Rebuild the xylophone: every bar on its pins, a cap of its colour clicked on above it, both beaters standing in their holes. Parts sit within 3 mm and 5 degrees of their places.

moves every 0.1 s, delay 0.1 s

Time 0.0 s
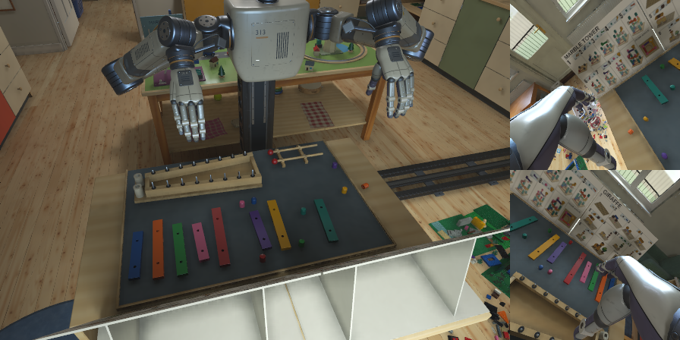C542 R458620430500600500525500403096t515488623i521606624m504606625r487607622l472604602e392616490 L577611441500600500476500597096t515512623i521394624m504394625r487393622l472396602e623601518

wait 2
Li501500500r500511501l500502501
Li502500500m501500500r500542494l502524507
Li502500500m502500500r502564467l506554496
Lr503552448l507561468
Lr502524456l504538454
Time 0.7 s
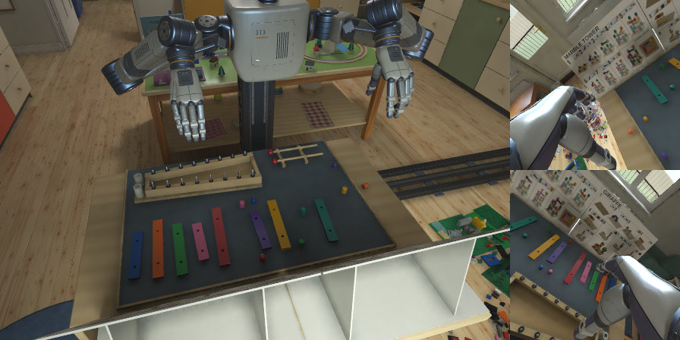C542 R458620430500600500525500403096t515488623i521606624m504606625r487607622l472604602e392616490 L577611441500600500476500597096t515512623i523395624m505394625r488437614l474422609e623601518

Ll502512463
Lr500500495l500500483
Lr500499495l501500494
Lr500499496 B500498497
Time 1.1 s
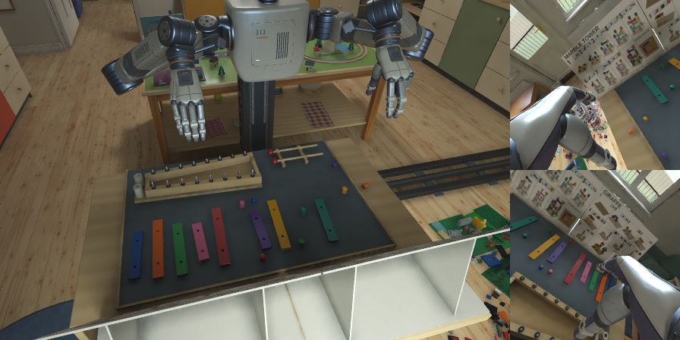C542 R458620430500600500525500403096t515488623i521606624m504606625r487607622l472604602e392616490 L577611441500600500476500597096t515512623i523394624m506394625r490461570l479461562e623601518

B500494488
B500487476
B500480463
B501473451
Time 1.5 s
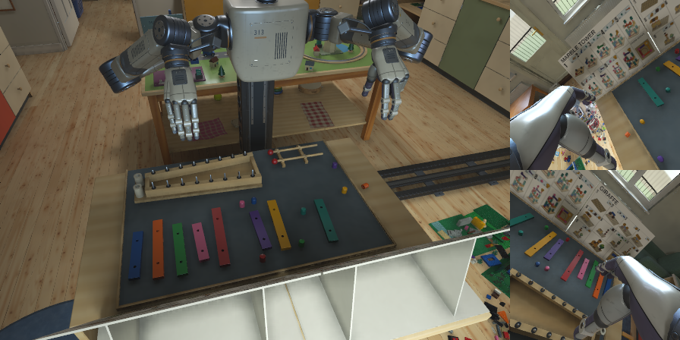C542 R451620431500600500521500402096t515488623i521606624m504606625r487607622l472604602e387616493 L571611439499600500479500598096t515512623i523394624m506394625r490460567l479461559e619601513

B502467441
B504462433
B506459427
B508457422
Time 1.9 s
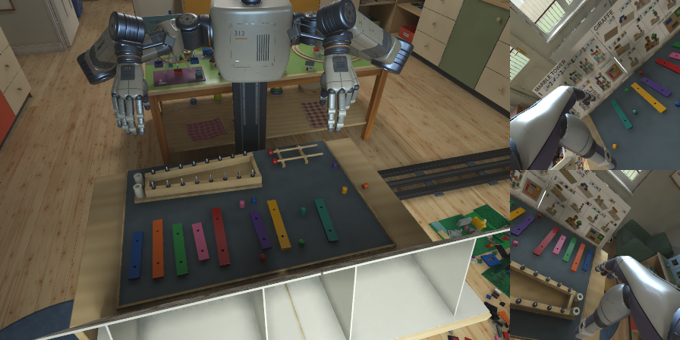C542 R415620438500600500505500400096t515488623i521606624m504606625r487607622l472604602e362616510 L535611426500600500495500600096t515512623i523394624m506394625r490460567l479461559e594601492

B511456420
B514456419
B516457420
B518460423
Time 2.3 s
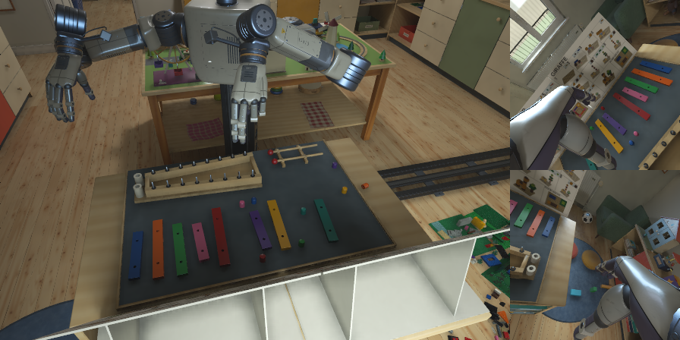C542 R367620453500600500483500402096t515488623i521606624m504606625r487607622l472604602e332616536 L481611415500600500518500598096t515512623i523394624m506394625r490460567l479461559e554601465

B519465429
B518469435
B517474444
B515480454
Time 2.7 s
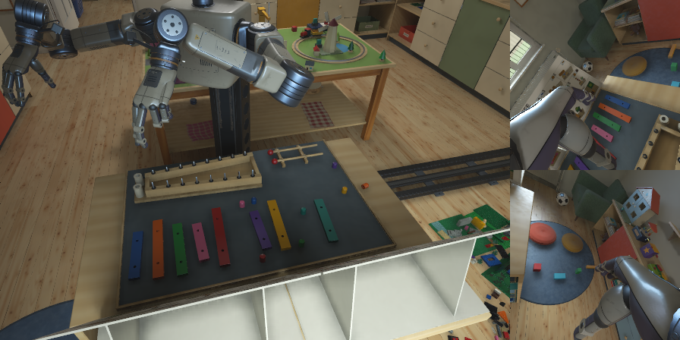C542 R328621473500600500463500407096t515488623i521606624m504606625r487607622l472604602e311616561 L431611411500600500538500593096t515512623i523394624m506394625r490460567l479461559e514601446

B511486466
B507492479
B503497491
hold
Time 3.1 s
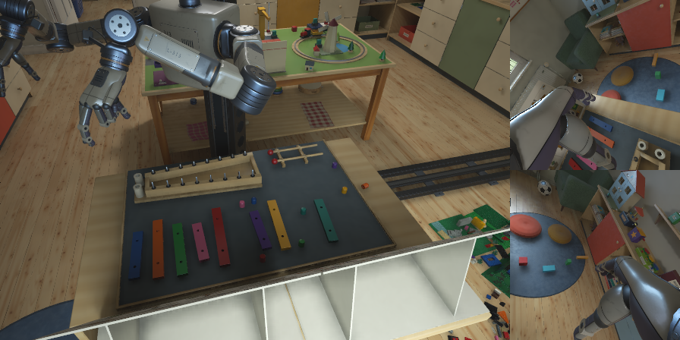C542 R311621485500600500453500412096t515488623i521606624m504606625r487607622l472604602e303616574 L407611413501600500547500588096t515512623i523394624m506394625r490460567l479461559e493601438

hold
hold
hold
hold
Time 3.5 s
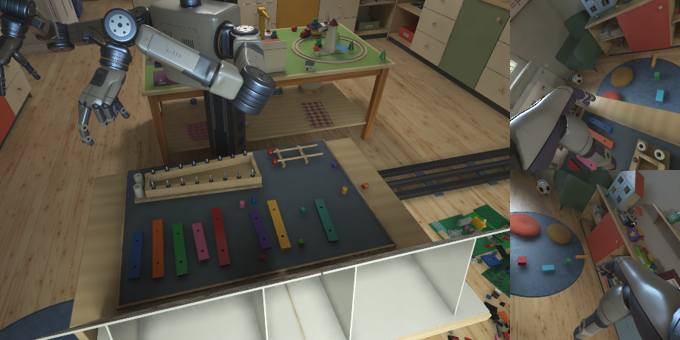C542 R311620485500600500453500412096t515488623i521606624m504606625r487607622l472604602e303616574 L407611413500600500547500588096t515512623i523394624m506394625r490460567l479461559e493601438

hold
hold
L508504497500503500500t500495501i501508501m500506500
L516509493500506500500t500488501i501515501m500512500
